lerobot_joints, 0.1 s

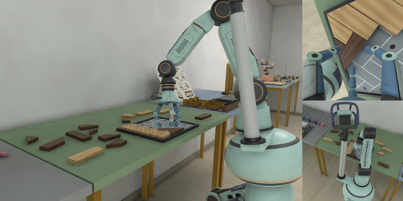R joints -30 6 128 16 41 62, 238 230 843, -21 21 -96, 68 -67 -29, 69, tips 0 -43 147, 37 21 146, -37 21 146. Torso joints 147. Base. Camera -335 1126 1130, 59 -79 -17, -80 -61 2
{"j1.pos": -30.5, "j2.pos": 6.3, "j3.pos": 128.2, "j4.pos": 16.3, "j5.pos": 41.3, "j6.pos": 61.8, "grip.pos": 48, "thumb_x.pos": 0.0, "thumb_y.pos": -42.7, "thumb_z.pos": 146.6, "index_x.pos": 36.7, "index_y.pos": 21.2, "index_z.pos": 146.3, "middle_x.pos": -36.6, "middle_y.pos": 21.3, "middle_z.pos": 146.3, "t1.pos": 147.3, "forward.pos": 0.0, "left.pos": 0.0, "turn_left.pos": 0.0}

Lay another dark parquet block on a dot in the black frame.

{"j1.pos": -29.4, "j2.pos": 3.8, "j3.pos": 128.9, "j4.pos": 11.5, "j5.pos": 41.7, "j6.pos": 62.0, "grip.pos": 49, "thumb_x.pos": 0.0, "thumb_y.pos": -43.1, "thumb_z.pos": 146.6, "index_x.pos": 37.2, "index_y.pos": 21.4, "index_z.pos": 146.2, "middle_x.pos": -37.1, "middle_y.pos": 21.4, "middle_z.pos": 146.2, "t1.pos": 147.3, "forward.pos": -0.2, "left.pos": -0.1, "turn_left.pos": 0.0}
